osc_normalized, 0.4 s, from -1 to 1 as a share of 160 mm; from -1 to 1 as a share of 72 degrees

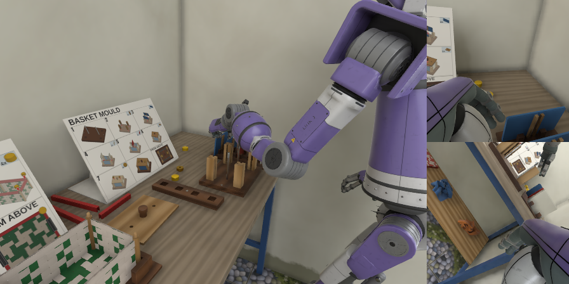R 96 -201 769, 31 -18 -93, 80 58 15, 96, tips 15 -12 123, 21 106 124, 4 106 125, -13 107 122. L 577 106 932, 25 -56 -79, -91 -41 0, 37, tips 15 -21 124, 24 -73 126, 7 -73 126, -10 -40 66. Base. Camera -193 823 1303, 71 -61 -36, -64 -77 4

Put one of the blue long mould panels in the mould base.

[0.000, 0.000, 0.000, 0.000, 0.000, 0.000, -1.00, 0.000, 0.000, 0.000, 0.000, 0.000, 0.000, 0.000, 0.000, 0.000, 0.000, 0.000, 0.000, 0.397, -0.223, -0.002, 0.195, 0.095, 0.003, 0.22, 0.000, 0.000, 0.000, 0.000, 0.000, 0.000, 0.000, 0.000, 0.000, 0.000, 0.000, 0.000, 0.000, 0.000, 0.000]
